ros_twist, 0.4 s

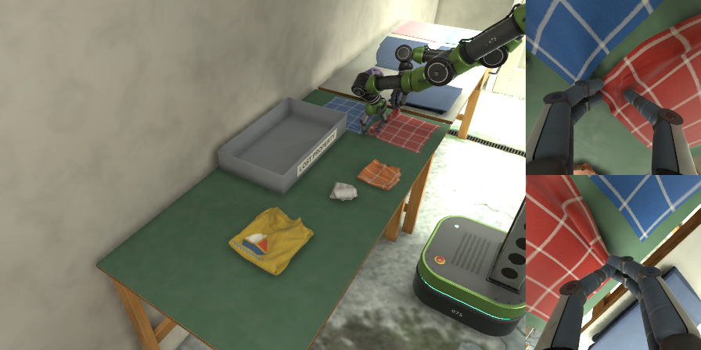R 560 -99 52, 16 0 -99, 75 -64 12, 0, tips 0 -5 145, 12 0 146, -12 3 147. L 585 97 17, 1 0 -100, -74 -68 0, 28, tips 0 23 145, 12 -22 146, -12 -22 146. Base. Camera 31 1598 1004, 48 -61 -62, -80 -59 -4

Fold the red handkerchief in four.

right_twist: {linear: {x: 0.000, y: 0.000, z: 0.000}, angular: {x: 0.00, y: 0.00, z: 0.00}}
right_gripper: {position: 0.000}
right_thumb: {thumb_x: 0.000, thumb_y: 0.000, thumb_z: 0.000}
right_index: {index_x: 0.000, index_y: 0.000, index_z: 0.000}
right_middle: {middle_x: 0.000, middle_y: 0.000, middle_z: 0.000}
left_twist: {linear: {x: 0.000, y: 0.000, z: 0.000}, angular: {x: 0.00, y: 0.00, z: 0.00}}
left_gripper: {position: 0.021}
left_thumb: {thumb_x: 0.000, thumb_y: -0.011, thumb_z: -0.001}
left_index: {index_x: 0.000, index_y: 0.011, index_z: -0.001}
left_middle: {middle_x: 0.000, middle_y: 0.011, middle_z: 0.000}
cmd_vel: {linear: {x: 0.000, y: 0.000}, angular: {z: 0.000}}
